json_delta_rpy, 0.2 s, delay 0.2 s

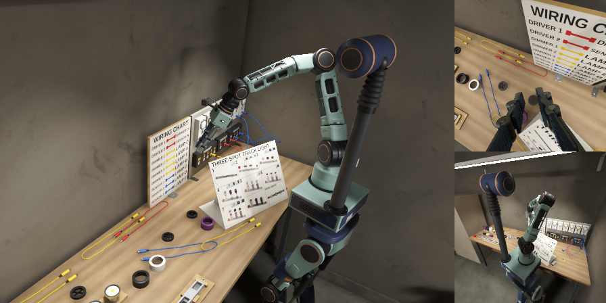R 464 320 346, 29 36 -89, 78 -63 0, 25. Base. Camera -433 1258 1036, 55 -69 -48, -74 -67 10

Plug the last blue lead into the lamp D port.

{"arm": {"position": {"x": -10.3, "y": 53.0, "z": -2.1}, "rotation": {"roll": -2.7, "pitch": 2.2, "yaw": 1.5}}}
